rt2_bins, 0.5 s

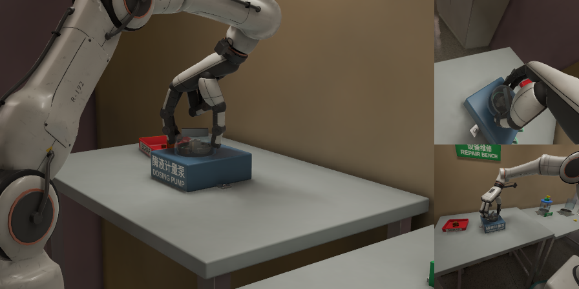R 630 237 97, -2 -1 -100, -26 97 0, 81, tips 21 15 177, 35 117 178, 9 118 178, -14 58 81, -31 59 74. Camera -326 -796 408, 69 69 -23, 71 -70 0

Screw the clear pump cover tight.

0 127 129 127 129 127 31 134 129 128 128 128 128 128 128 128 128 128 129 127 128 129 127
